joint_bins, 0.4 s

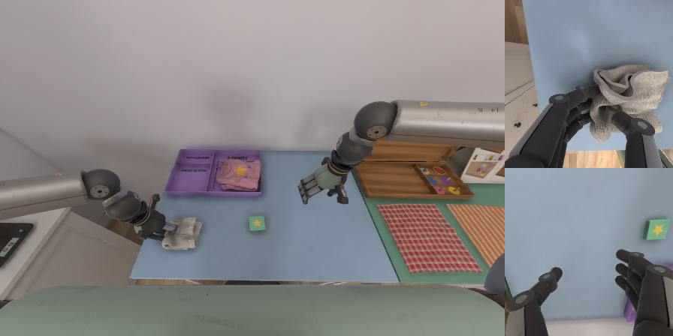R joints 109 53 -115 127 -71 5 65, 422 -229 929, 0 8 -100, -12 99 8, 82, tips 0 -51 145, 23 49 147, 0 49 147, -23 49 147. L joints 94 74 -125 130 -61 -16 -131, 330 325 805, 1 -7 -100, -2 -100 7, 6, tips 0 23 144, 23 7 143, 0 -1 146, -23 4 143. Torso joints 729. Base. Head 0 52. Camera 129 0 1449, 62 0 -79, 0 -100 0

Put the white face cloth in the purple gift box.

128 128 128 129 128 128 128 165 128 128 128 128 128 128 128 128 128 128 128 128 136 131 134 136 116 135 137 0 128 128 128 128 128 128 128 128 128 128 128 128 128 128 128 128 128 128
